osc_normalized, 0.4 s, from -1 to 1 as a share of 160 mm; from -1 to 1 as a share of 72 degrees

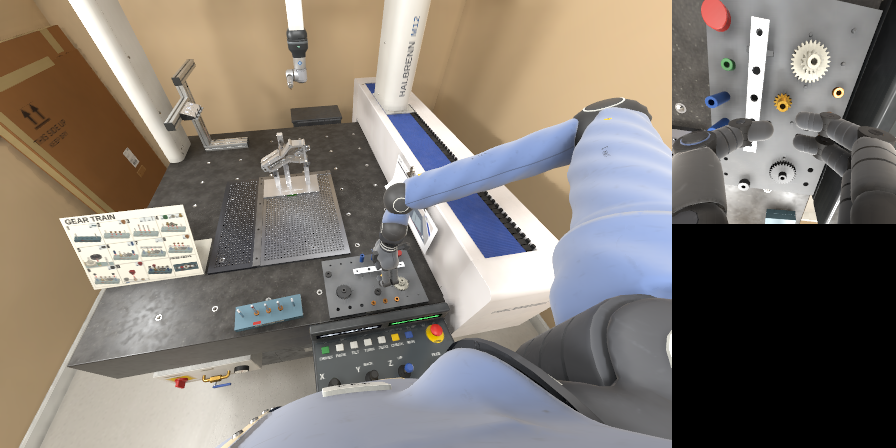R 515 -318 74, 0 1 -100, -100 1 0, 24, tips 0 -24 159, 15 22 160, -15 22 160. Base. Camera 130 -32 874, 63 -18 -75, -28 -96 0

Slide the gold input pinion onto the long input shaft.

[0.007, -0.035, -0.125, 0.000, 0.000, 0.000, 0.69, 0.000, 0.000, 0.000, 0.000, 0.000, 0.000, 0.000, 0.000, 0.000, 0.000, 0.000, 0.000]
